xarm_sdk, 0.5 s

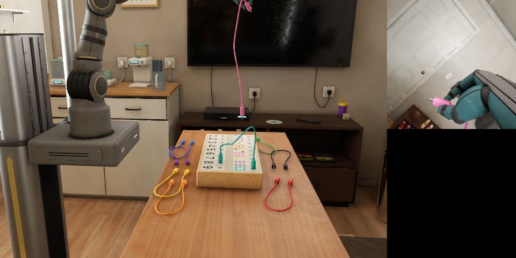R 562 176 554, 52 -2 -85, 85 -4 52, 2, tips 15 28 104, 15 48 105, 5 38 52. Base. Camera 511 -1106 465, -10 96 -26, 99 10 0
arm.set_servo_cartesian([561.9, 175.6, 553.7, 148.5, -0.2, 87.2])
arm.set_gripper_position(26)
arm.move_thumb(15.3, 27.9, 104.3)
arm.move_index(15.2, 48.1, 105.4)
arm.move_middle(5.4, 37.7, 52.4)
base.move(0.0, 0.0, 0.0)

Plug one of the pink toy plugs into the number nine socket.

arm.set_servo_cartesian([562.1, 174.7, 553.7, 148.5, -0.1, 87.2])
arm.set_gripper_position(0)
arm.move_thumb(15.6, 41.4, 99.8)
arm.move_index(15.8, 34.5, 99.5)
arm.move_middle(5.3, 37.8, 52.4)
base.move(1.4, -116.3, 0.2)
